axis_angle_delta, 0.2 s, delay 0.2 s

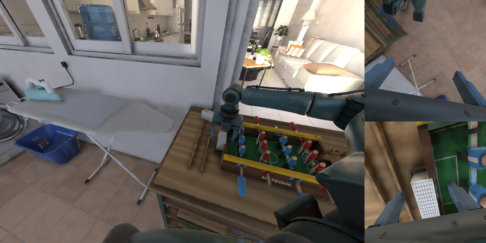R 436 -359 64, 0 0 -100, -65 -76 0, 80. L 266 232 394, 0 0 -100, 0 100 0, 110. Base. Head -22 38. Camera 109 -32 483, 73 -30 -61, -37 -93 0

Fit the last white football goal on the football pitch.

right position: 0.0 0.0 0.0; rotation: -0.70 -0.09 -0.71 0.1; gripper: 9.2
left position: 0.0 0.0 0.0
base: 0.0 0.0 0.0
head: 0.1 0.0
